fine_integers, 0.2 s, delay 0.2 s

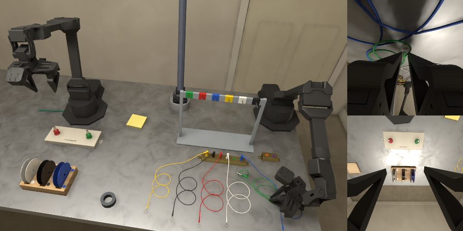R 300 -469 323, 0 2 -100, 3 100 2, 66. L 511 345 16, -33 -49 -80, 83 -56 0, 10. Camera 993 6 889, -72 -3 -70, -4 100 0
29969,-46908,32295,-442,-31362,-247,6600,51104,34499,1622,24132,12826,-7952,956

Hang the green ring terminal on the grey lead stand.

29967,-46908,32295,-438,-31378,-243,6600,51063,34510,1779,24117,12822,-7967,937
